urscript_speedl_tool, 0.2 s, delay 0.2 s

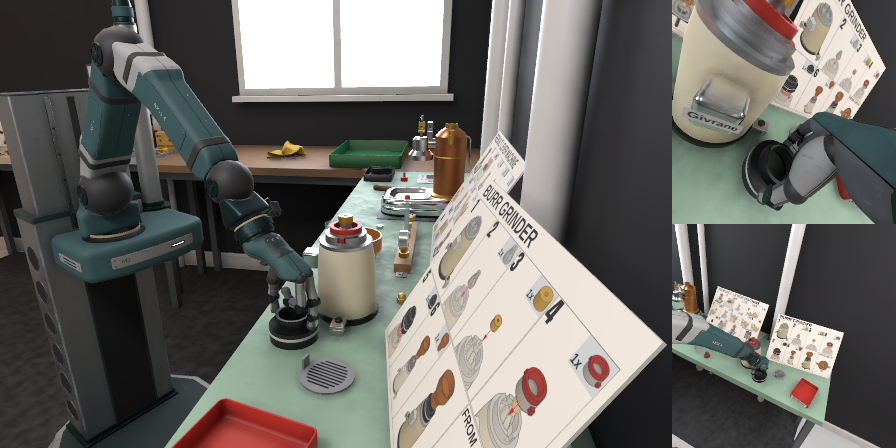R -80 383 662, 0 100 0, 77 0 -64, 45, tips 15 5 125, 15 88 125, 6 44 74. Base. Camera 1225, -1 33 95, 100 2 0

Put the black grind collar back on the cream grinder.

speedl(in_tool([0.000, 0.000, 0.000, 0.00, 0.00, 0.00]), a=5)
rq_move(157)
set_thumb([0.000, 0.007, 0.000])
set_index([0.000, -0.018, 0.000])
set_middle([0.000, 0.000, 0.000])
set_base([0.000, 0.000, 0.00])
